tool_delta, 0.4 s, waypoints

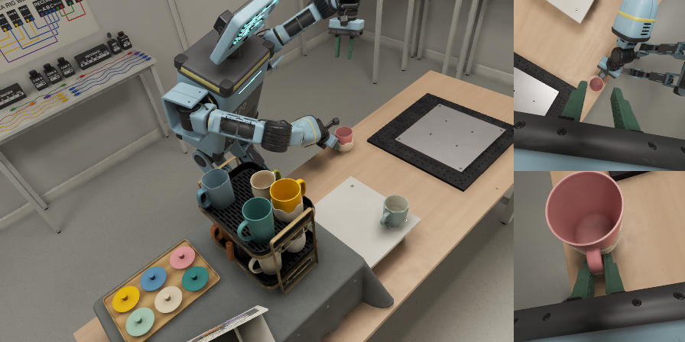R 166 1189 1322, 46 82 34, 61 -1 -79, 14. L 199 718 1283, -14 97 -22, -86 -1 51, 36. Base. Camera 1237, -11 69 71, 99 16 0

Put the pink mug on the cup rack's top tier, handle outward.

R505500493500500500486 L494495505502501492500 B500500500
